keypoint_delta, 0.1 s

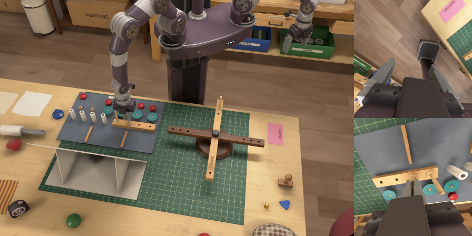R -250 1232 987, 1 100 1, -98 1 18, 9. L 550 998 1222, 0 100 0, -91 0 -42, 94. Base. Camera 1311, -1 78 62, 100 1 0

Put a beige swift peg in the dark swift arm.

R501482499492499501510499498 L500500500 B500500500
